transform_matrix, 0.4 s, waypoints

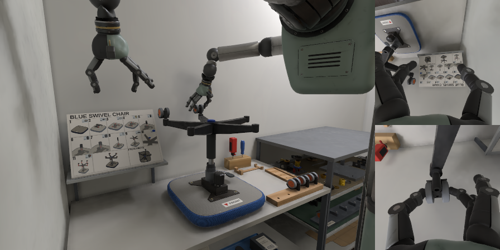R 709 -354 468, 41 -17 -90, 41 91 1, 42, tips 0 -31 144, 23 78 145, 0 28 145, -23 77 145. L 536 325 580, 28 -23 -93, 60 80 -2, 86, tips 0 52 145, 23 -103 129, 0 -51 147, -23 -103 129. Base. Camera -3 666 568, 61 -77 -17, -78 -62 -2
right matrix: -0.816 0.409 0.409 0.709 0.372 0.913 -0.169 -0.354 -0.442 0.014 -0.897 0.468; gripper: 0.042; thumb: 0.000 -0.031 0.144; index: 0.023 0.078 0.145; middle: 0.000 0.028 0.145; ring: -0.023 0.077 0.145
left matrix: -0.746 0.604 0.283 0.536 0.557 0.797 -0.233 0.325 -0.366 -0.016 -0.930 0.580; gripper: 0.086; thumb: 0.000 0.052 0.145; index: 0.023 -0.103 0.129; middle: 0.000 -0.051 0.147; ring: -0.023 -0.103 0.129
base: 0.000 0.000 0.000

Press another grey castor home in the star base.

right matrix: -0.822 0.406 0.398 0.709 0.372 0.914 -0.164 -0.354 -0.431 0.013 -0.902 0.470; gripper: 0.027; thumb: 0.000 0.000 0.133; middle: 0.000 -0.015 0.125; ring: -0.023 0.078 0.145
left matrix: -0.749 0.605 0.270 0.537 0.562 0.796 -0.224 0.324 -0.350 -0.016 -0.936 0.581; gripper: 0.085
base: 0.000 0.000 0.001
